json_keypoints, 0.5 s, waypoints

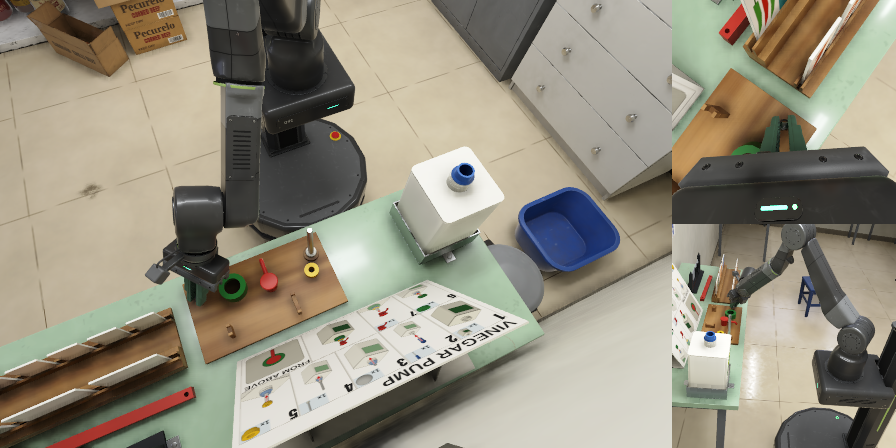R 548 -414 792, 28 -35 -89, -77 -64 0, 11. Camera 829 -269 1546, -38 21 -90, 42 91 4
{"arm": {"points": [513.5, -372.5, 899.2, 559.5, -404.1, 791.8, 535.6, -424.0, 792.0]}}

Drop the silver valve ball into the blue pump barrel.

{"arm": {"points": [516.0, -330.0, 971.2, 560.3, -362.1, 863.9, 545.5, -376.1, 864.0]}}
